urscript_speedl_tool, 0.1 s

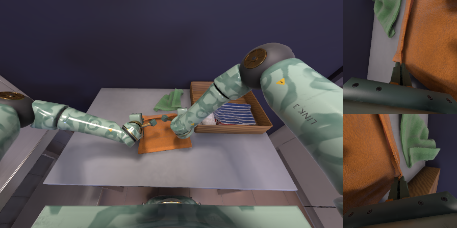R 67 512 388, 12 65 75, -7 -75 66, 3. L -161 513 353, -3 66 75, 6 75 -66, 2. Base. Head 0 52. Camera 1337, 0 79 62, 100 0 0

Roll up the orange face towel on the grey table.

speedl(in_tool([0.000, 0.000, 0.000, 0.00, 0.00, 0.00]), a=5) # right
rq_move(253) # right
speedl(in_tool([0.000, -0.004, 0.001, 0.00, 0.00, 0.00]), a=5) # left
rq_move(226) # left
set_base([0.000, 0.000, 0.00])
set_head([0.00, 0.00])
